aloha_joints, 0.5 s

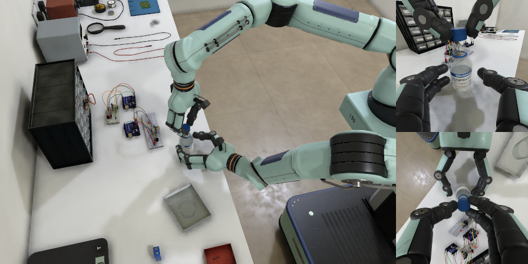R joints 32 68 65 69 135 -105 -154, 721 -282 135, 0 -1 -100, 78 62 0, 17, tips 0 -20 176, 15 21 178, -15 19 177. L joints -18 84 4 84 138 55 -117, 715 -271 42, 62 -74 -26, -77 -64 0, 63, tips 0 46 176, 15 -40 178, -15 -40 178. Torso joints 503. Camera 840 404 962, -14 -61 -78, -97 23 0
[-0.312, 1.461, 0.078, 1.466, 2.401, 0.958, -2.045, 0.41, 0.000, 0.046, 0.176, 0.015, -0.040, 0.178, -0.015, -0.040, 0.178, 0.559, 1.189, 1.130, 1.210, 2.360, -1.825, -2.695, 0.11, 0.000, -0.020, 0.176, 0.015, 0.021, 0.178, -0.015, 0.019, 0.177, 0.503]

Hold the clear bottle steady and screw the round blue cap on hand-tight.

[-0.316, 1.466, 0.079, 1.449, 2.407, 0.944, -2.037, 0.30, 0.000, 0.037, 0.176, 0.015, -0.031, 0.178, -0.015, -0.031, 0.178, 0.559, 1.189, 1.130, 1.209, 2.361, -1.826, -2.695, 0.01, 0.000, 0.001, 0.167, 0.015, 0.004, 0.171, -0.015, 0.004, 0.171, 0.503]
